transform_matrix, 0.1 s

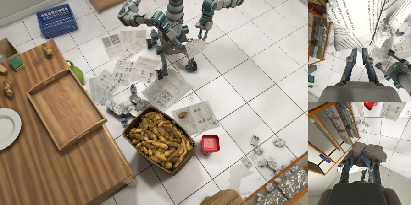R 654 -198 1024, 50 50 -70, -80 -4 -60, 32. L 620 -48 992, 42 -22 -88, -79 -56 -24, 15. Base. Camera 1427 -563 2075, -40 10 -91, 26 96 -1
right matrix: 0.330 -0.799 0.503 0.654 -0.863 -0.040 0.503 -0.198 -0.382 -0.600 -0.703 1.024; gripper: 0.032
left matrix: 0.437 -0.794 0.423 0.620 -0.798 -0.559 -0.223 -0.048 0.414 -0.240 -0.878 0.992; gripper: 0.015
base: 0.000 0.000 0.000

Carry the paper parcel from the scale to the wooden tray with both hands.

right matrix: 0.341 -0.799 0.495 0.652 -0.857 -0.047 0.514 -0.192 -0.387 -0.599 -0.701 1.024
left matrix: 0.423 -0.800 0.426 0.619 -0.801 -0.550 -0.238 -0.054 0.424 -0.240 -0.873 0.995; gripper: 0.014
base: 0.000 -0.060 -0.004
